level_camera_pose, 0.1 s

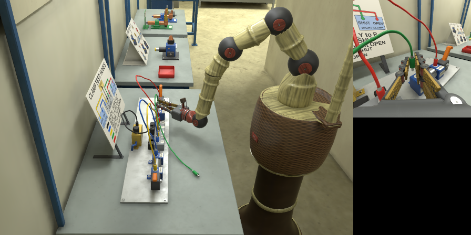R -73 910 1550, -78 3 62, 62 0 78, 14. Base. Camera 1880, 1 54 84, 100 -3 0
R482727637422503562562500578014 B500500500

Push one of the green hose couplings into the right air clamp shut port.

R483728640422503562562500578000
